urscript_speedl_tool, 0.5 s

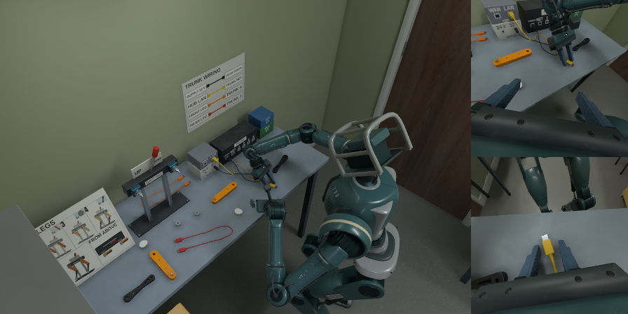R 172 1427 1255, 53 78 -34, -54 0 -84, 36. L 124 1297 1040, -12 64 76, 99 8 9, 110. Base. Camera 1443, 0 70 71, 100 1 0

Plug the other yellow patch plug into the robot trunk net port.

speedl(in_tool([0.001, 0.002, -0.001, 0.00, -0.01, 0.00]), a=5) # right
rq_move(255) # right
speedl(in_tool([0.000, 0.000, 0.000, 0.00, 0.00, 0.00]), a=5) # left
rq_move(0) # left
set_base([0.000, 0.000, 0.000])
